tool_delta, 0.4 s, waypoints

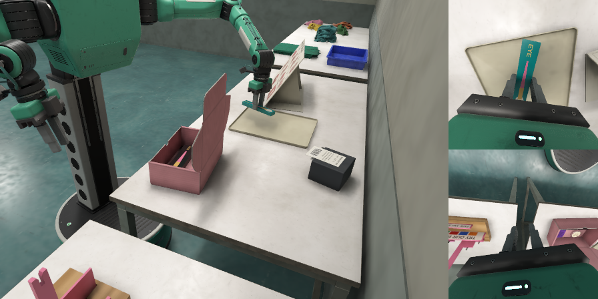R -383 400 647, 26 96 -2, 9 0 100, 26. L 176 544 1266, 0 100 1, 68 0 73, 31. Base. Camera 1422, 3 52 85, 100 -5 0

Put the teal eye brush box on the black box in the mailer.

R500499500 L537350462500500539499 B500500500
